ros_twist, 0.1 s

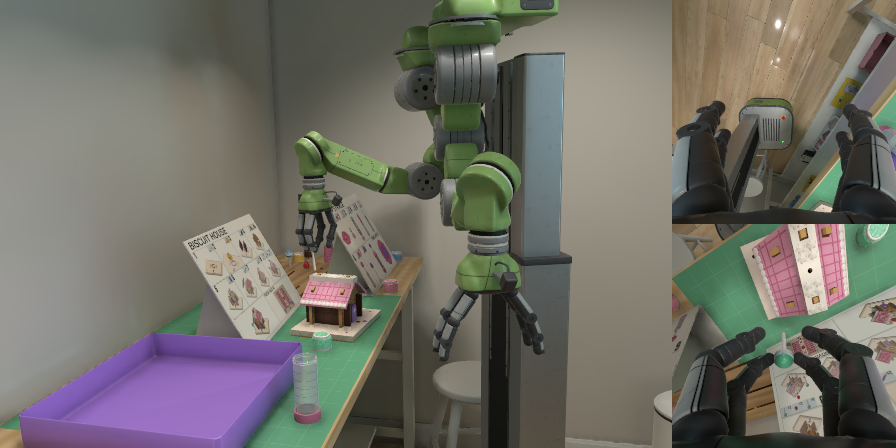R 369 -182 196, -1 0 -100, 69 72 0, 40, tips 18 -28 147, 18 28 147, -18 18 149, -18 -19 149. L 137 489 158, 0 0 -100, 100 1 0, 126, tips 18 74 147, 18 -74 147, -18 -74 147, -18 74 147. Base. Camera 428 1319 496, -7 -98 -16, -100 8 -3

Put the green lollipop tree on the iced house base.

right_twist: {linear: {x: -0.010, y: 0.004, z: 0.005}, angular: {x: 0.00, y: 0.00, z: 0.00}}
right_gripper: {position: 0.040}
right_thumb: {thumb_x: 0.000, thumb_y: 0.000, thumb_z: 0.000}
right_index: {index_x: 0.000, index_y: 0.000, index_z: 0.000}
right_middle: {middle_x: 0.000, middle_y: 0.000, middle_z: 0.000}
right_ring: {ring_x: 0.000, ring_y: 0.000, ring_z: 0.000}
left_twist: {linear: {x: -0.009, y: 0.004, z: 0.000}, angular: {x: 0.00, y: 0.00, z: 0.00}}
left_gripper: {position: 0.126}
left_thumb: {thumb_x: 0.000, thumb_y: 0.000, thumb_z: 0.000}
left_index: {index_x: 0.000, index_y: 0.000, index_z: 0.000}
left_middle: {middle_x: 0.000, middle_y: 0.000, middle_z: 0.000}
left_ring: {ring_x: 0.000, ring_y: 0.000, ring_z: 0.000}
cmd_vel: {linear: {x: 0.003, y: -0.001}, angular: {z: 0.00}}
